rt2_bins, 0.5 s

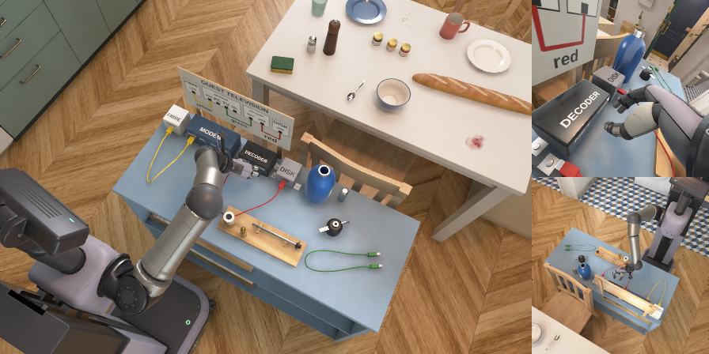R 588 -186 89, 46 0 -89, 3 -100 2, 26, tips 12 20 104, 20 58 105, 5 59 105, -8 34 55. Base. Camera 56 -512 1352, 38 19 -91, 47 -88 1

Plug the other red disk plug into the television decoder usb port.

0 121 169 102 131 124 130 171 128 128 128 128 128 128 128 128 128 128 128 128 128 128 128
